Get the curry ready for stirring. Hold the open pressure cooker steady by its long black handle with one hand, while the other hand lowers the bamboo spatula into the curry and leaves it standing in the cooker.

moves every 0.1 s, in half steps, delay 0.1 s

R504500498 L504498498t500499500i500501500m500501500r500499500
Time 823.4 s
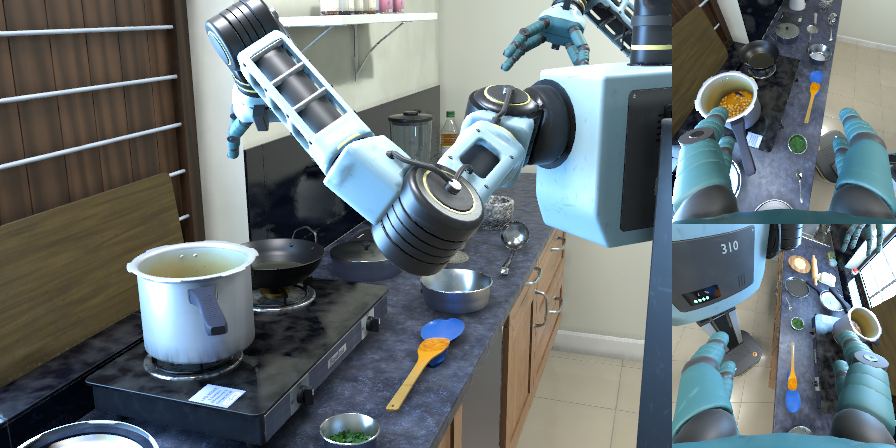C515 R593529584457567439410473534112t519434631i519566631m481566631r481434631e672544609 L481546512510568573599499487111t519566631i519434631m481434631r481566631e524557438

L490510498496496500500t500488500i500512500m500512500r500488500
L468532502488488501500t500488500i500512500m500512500r500488500
L442556503478480501500t500489500i500511500m500511500r500489500
L422576506470474501500t500489500i500511500m500511500r500489500
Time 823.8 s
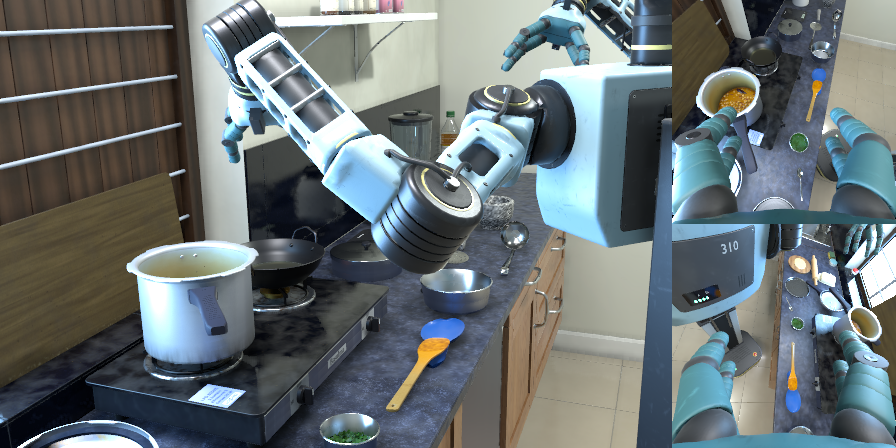C515 R593529584457567439410473534112t519434631i519566631m481566631r481434631e672544609 L478548512508570571599498490094t519555631i519444631m481444631r481556631e524556438

L410590506466470504500t500489500i500511500m500511500r500489500
L404600509464468504500t500489500i500511500m500511500r500489500
L408610509464468502500t500489500i500511500m500511500r500489500e467472516
L416618508466468502500t500496500i500509500m500509500r500491500e465478520
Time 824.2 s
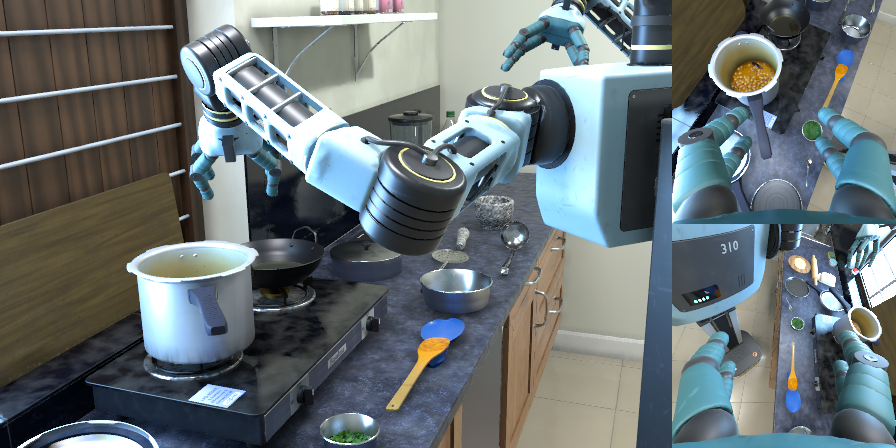C515 R593529584457567439410473534112t519434631i519566631m481566631r481434631e672544609 L464562513499581559600498505069t519542631i519456631m481456631r481544631e520551439

L428628510470470501500t500496500i500504500m500504500r500496500
L445634513474472499500t500499500
L461636512480478499500t500493499i500508499m500508499r500492499
L475632511486484501500t500499500i500501500m500501500r500499500e483500513
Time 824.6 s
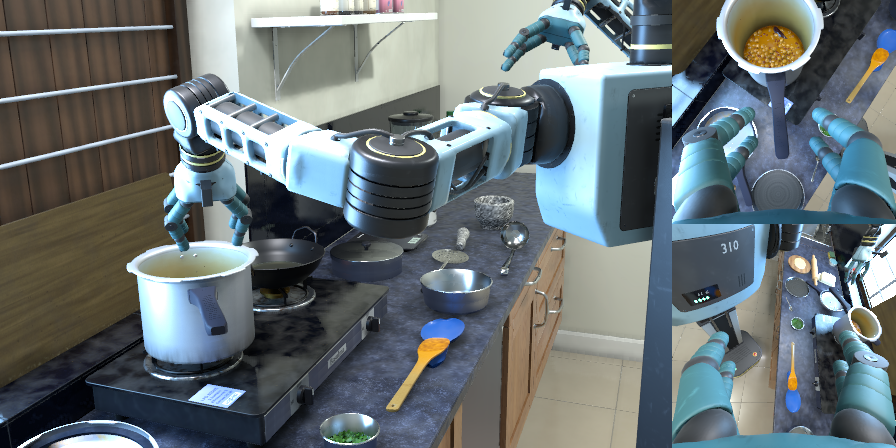C515 R593529584457567440410473534112t519434631i519566631m481566631r481434631e672544609 L452582515492589545598499520058t519537631i519462631m481462631r481538631e515548442

L484622509492490500500t500493499i500511499m500511499r500489499e485510513
L490610508t500502500i500498500m500498500r500502500
R504498498 L496596506498496500500
L498580506
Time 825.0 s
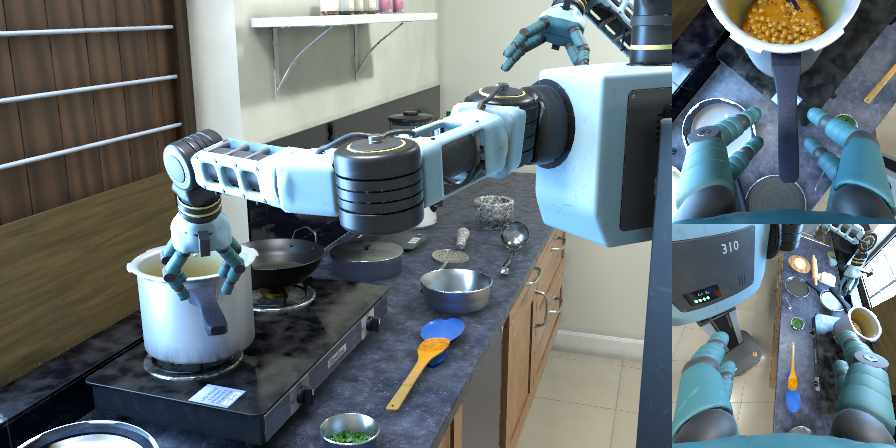C515 R593529584457567440410473534112t519434631i519566631m481566631r481434631e672544609 L449601517490591540597499525049t519533631i519467631m481467631r481533631e512548444

L502558504i500498500m500498500
L502534502r500501500
hold
hold
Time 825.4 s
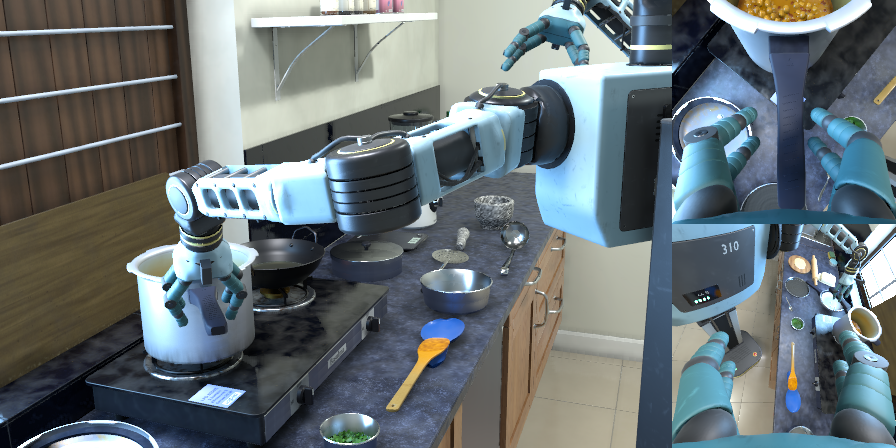C515 R593529584457567439410473534112t519434631i519566631m481566631r481434631e672544609 L448610518490591540596499526055t519536631i519464631m481464631r481536631e511549445

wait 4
L504496498
L506496498
hold
hold
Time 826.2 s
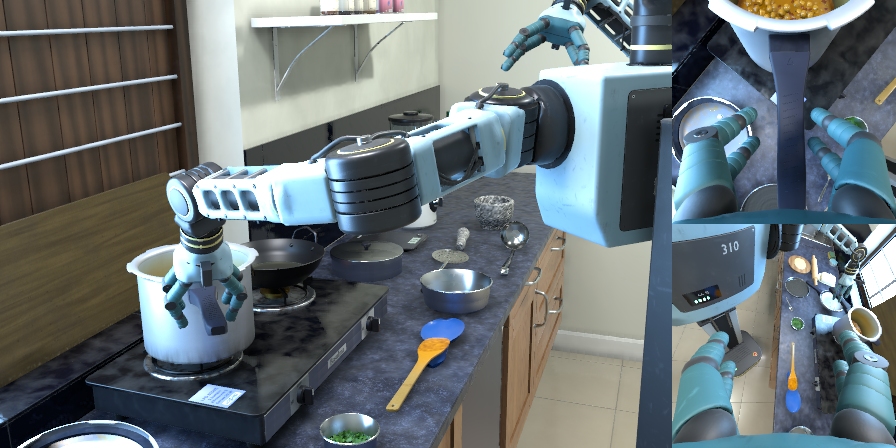C515 R593529584457567439410473534112t519434631i519566631m481566631r481434631e672544609 L449611518490591540596499526055t519536631i519464631m481464631r481536631e511549445

hold
Lt500499500i500501500m500501500r500499500
L506498500t500495500i500505500m500505500r500495500
L510498502500498502500
Lt500495500i500505500m500505500r500495500
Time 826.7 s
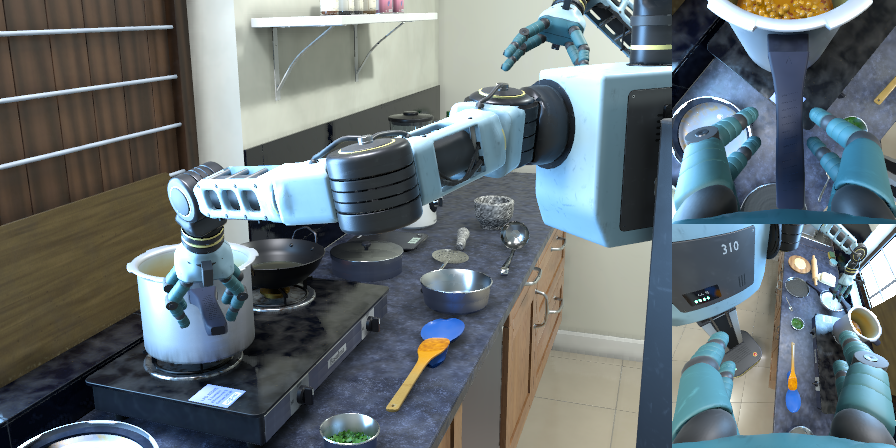C515 R593529584457567439410473534112t519434631i519566631m481566631r481434631e672544609 L449611518490591540596499526050t519533631i519467631m481467631r481534631e511549445

Lt500495500i500505500m500505500r500495500
Lt500495500i500505500m500505500r500495500
Lt500495500i500505500m500505500r500495500
Lt500495500i500505500m500505500r500495500
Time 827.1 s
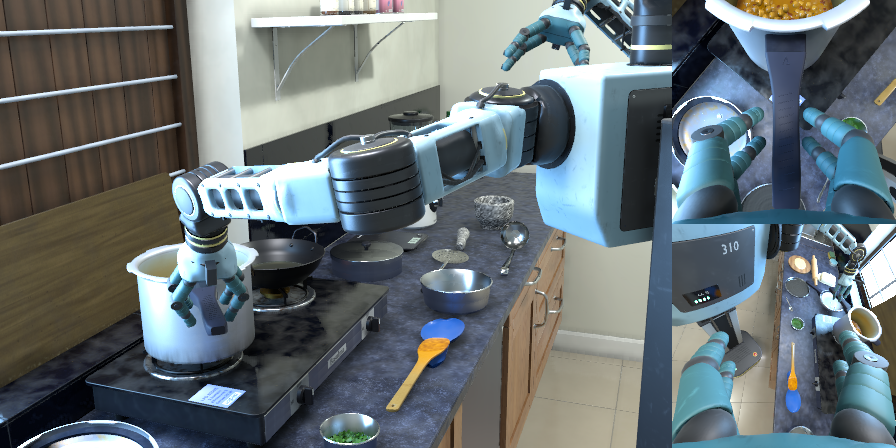C515 R593529584457567439410473534112t519434631i519566631m481566631r481434631e672544609 L450611518489591539596500527038t519527631i519472631m481472631r481528631e512549445

Lt500495500i500505500m500505500r500495500
Lt500495500i500505500m500505500r500495500
Lt500501500i500505500m500505500r500495500
Lt500501500i500505500m500505500r500500499
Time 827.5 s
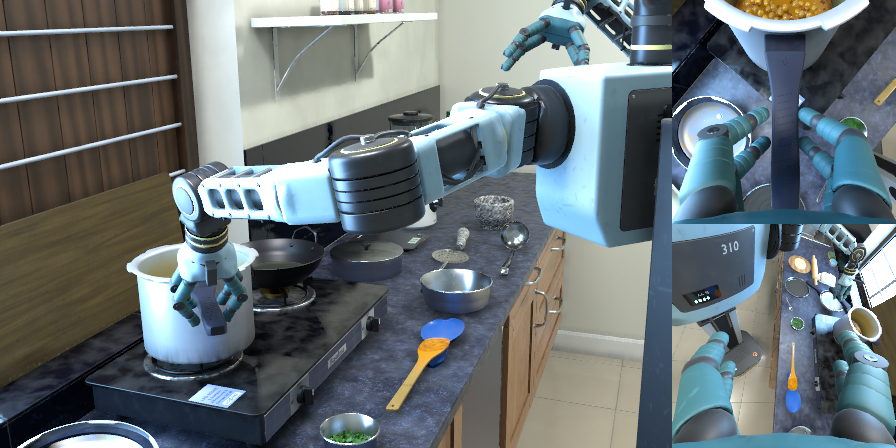C515 R593529584457567439410473534112t519434631i519566631m481566631r481434631e672544609 L450611518489591539596500527028t519522631i519478631m481478631r481524631e512549445

Li500505500m500505500r500501500
Lt500494499i500508498m500508498r500491498
Lt500482494i500523490m500523490r500472490
Lt500472487i500536478m500536478r500458477
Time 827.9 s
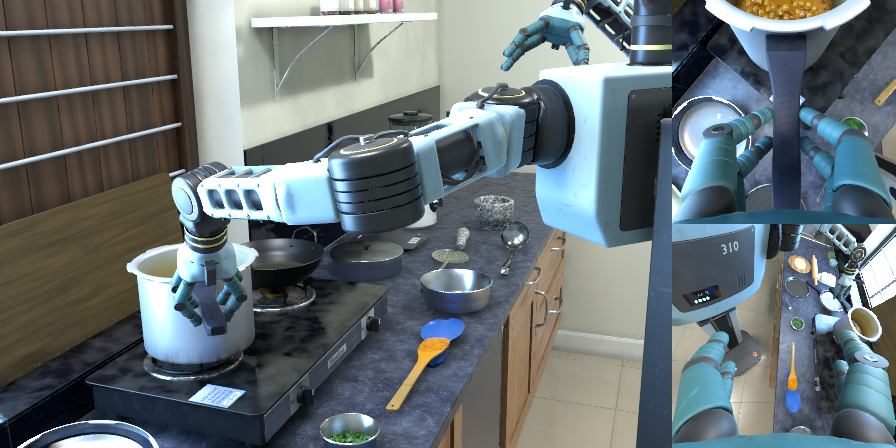C515 R593529584457567439410473534112t519434631i519566631m481566631r481434631e672544609 L450611518489591539596500527025t519523631i519481631m481481631r481524631e512549445

L506496500500498500500t500470485i500541473m500541473r500456473
L516496503500492500500
L528496507500482500500t500472486
L547496514500470500500m500541473e519496485
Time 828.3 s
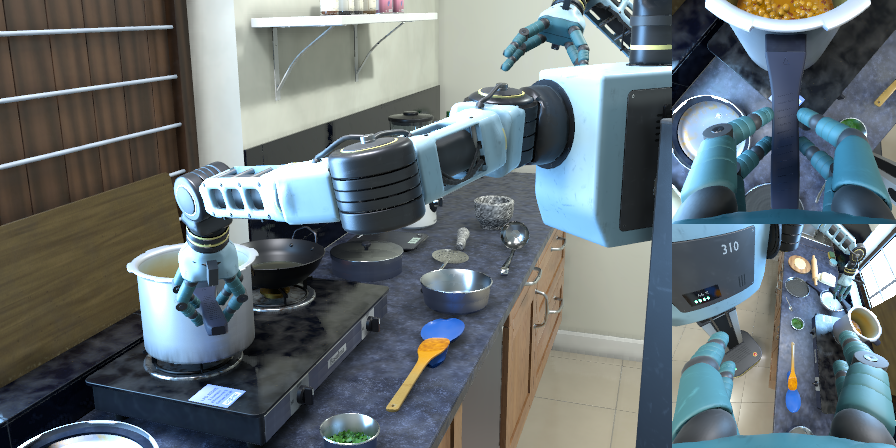C515 R593529584457567439410473534112t519434631i519566631m481566631r481434631e672544609 L450611518488591539596500529022t519521630i519482631m481482631r481521631e512548444

L559496521500462500500i500540473
L574496530502454500500
L580496538502450500500
L584496546502448498500e500494500
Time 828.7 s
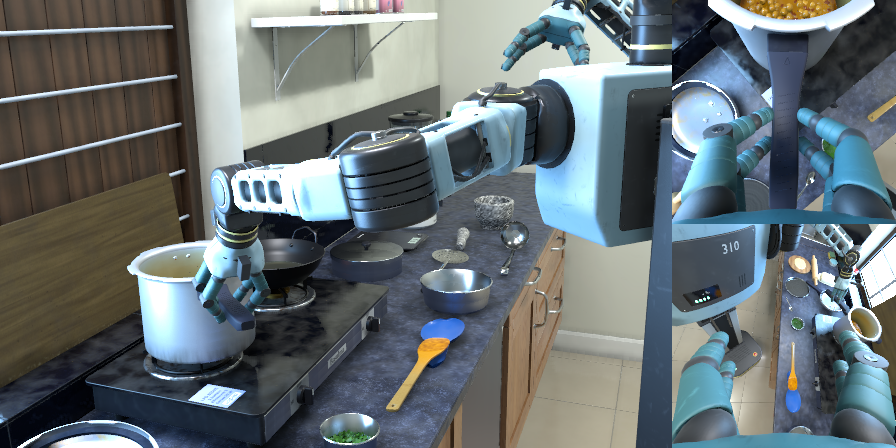C515 R593529584457567439410473534112t519434631i519566631m481566631r481434631e672544609 L459611522480591535588501547022t518521630i519482631m481481631r481521631e515547442

L583496552502448498500e488500507
L581496558502446498500e471506521
L577496564502446500500e454506536
L576496570502446500500e437506555
